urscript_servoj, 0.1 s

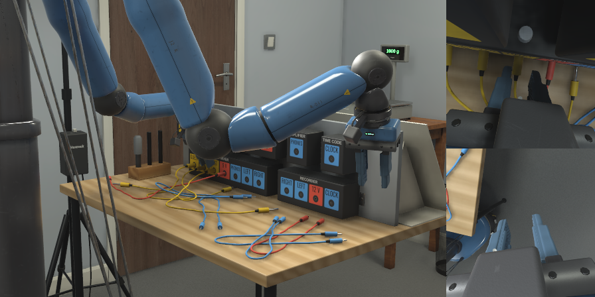R joints 39 16 103 15 -112 -61, 464 -458 212, 23 12 -97, 48 -88 0, 34. L joints 21 21 68 8 -65 -20, 629 393 77, 43 2 -90, 5 -100 0, 27. Torso joints 741. Base. Camera -463 -1266 500, 56 81 -19, 82 -57 0
servoj([0.6808, 0.2712, 1.8062, 0.2583, -1.9616, -1.0649]) # right
rq_move(163) # right
servoj([0.3625, 0.3725, 1.1814, 0.1435, -1.1293, -0.3437]) # left
rq_move(183) # left
set_torso([0.741])
set_base([0.000, 0.000, 0.0000])

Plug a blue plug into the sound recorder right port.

servoj([0.6800, 0.2725, 1.8036, 0.2577, -1.9606, -1.0646]) # right
servoj([0.3278, 0.3211, 1.2794, 0.1728, -1.1973, -0.4336]) # left
set_base([0.000, 0.000, -0.0004])
